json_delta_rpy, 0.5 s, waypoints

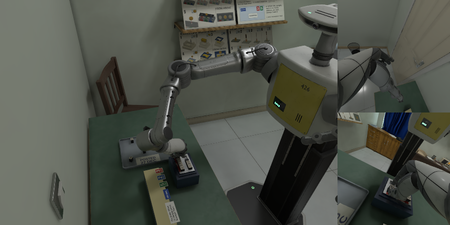R 549 -149 110, -18 -17 -97, -98 15 16, 4, tips 16 35 134, 17 63 135, 7 49 68, -11 46 61. L 501 379 583, 68 -32 -66, -19 -94 27, 104, tips 9 10 133, 25 -112 135, 6 -113 135, -11 -113 131. Base. Camera 888 542 939, -31 -73 -61, -92 39 0

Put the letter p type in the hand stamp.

{"right": {"position": {"x": 2.3, "y": 0.3, "z": -3.9}, "rotation": {"roll": -0.6, "pitch": -2.5, "yaw": 0.0}, "grip": 0.00, "thumb": {"thumb_x": 0.9, "thumb_y": 14.6, "thumb_z": -4.9}, "index": {"index_x": 1.9, "index_y": -13.7, "index_z": -4.7}, "middle": {"middle_x": -0.1, "middle_y": -0.1, "middle_z": 0.8}, "ring": {"ring_x": 0.0, "ring_y": 0.1, "ring_z": 0.0}}, "left": {"position": {"x": 0.0, "y": -0.1, "z": 0.0}, "rotation": {"roll": 0.1, "pitch": 0.0, "yaw": 0.0}}, "base": {"forward": -0.1, "left": 0.7, "turn_left": 0.0}}
